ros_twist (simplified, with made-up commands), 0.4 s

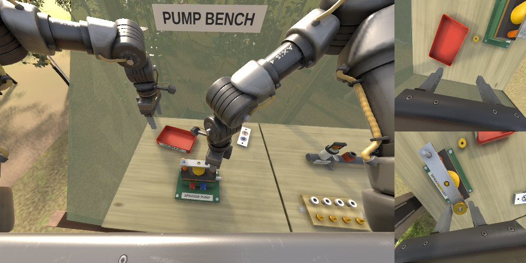R 357 -65 193, 0 0 -100, 94 -34 0, 39. L 528 172 256, 0 0 -100, -100 9 0, 78. Base. Head 0 50. Camera 127 0 649, 64 0 -77, 0 -100 0

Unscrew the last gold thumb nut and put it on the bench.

right_twist: {linear: {x: 0.000, y: 0.000, z: 0.000}, angular: {x: 0.00, y: 0.00, z: -0.03}}
right_gripper: {position: 0.000}
left_twist: {linear: {x: 0.000, y: 0.000, z: 0.000}, angular: {x: 0.00, y: 0.00, z: 0.00}}
left_gripper: {position: 0.078}
cmd_vel: {linear: {x: 0.000, y: 0.000}, angular: {z: 0.000}}
head: {pan: 0.00, tilt: 0.00}
